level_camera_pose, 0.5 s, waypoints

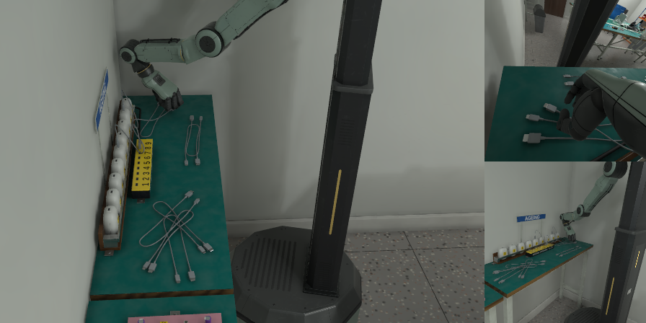R -244 1084 1974, 4 96 28, 86 11 -50, 5, tips 22 39 129, 24 75 131, 8 53 90, -13 48 80. Base. Camera 1114, 2 56 83, 100 -4 0
R439771743504596528586511450005t500500500i500500500m500500500r500500500 B500500500

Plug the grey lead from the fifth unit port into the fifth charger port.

R440779745504596528586511450006r500500501
